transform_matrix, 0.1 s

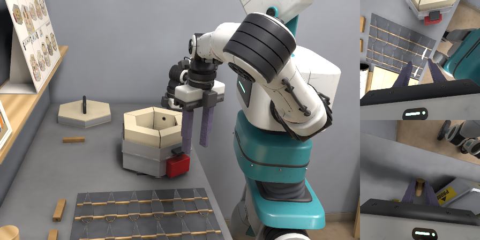R 364 -318 877, 13 4 -99, -27 96 0, 27. L 278 140 1077, 0 0 -100, -77 -64 0, 53. Base. Camera 342 937 1493, -2 -92 -40, -100 -1 7
right matrix: -0.954 -0.268 0.132 0.364 -0.266 0.963 0.035 -0.318 -0.136 -0.002 -0.991 0.877; gripper: 0.027
left matrix: 0.644 -0.765 -0.002 0.278 -0.765 -0.644 -0.003 0.140 0.002 0.003 -1.000 1.077; gripper: 0.053
base: 0.000 0.000 0.000

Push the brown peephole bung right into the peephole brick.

right matrix: -0.954 -0.268 0.131 0.364 -0.266 0.963 0.035 -0.320 -0.136 -0.001 -0.991 0.889; gripper: 0.000
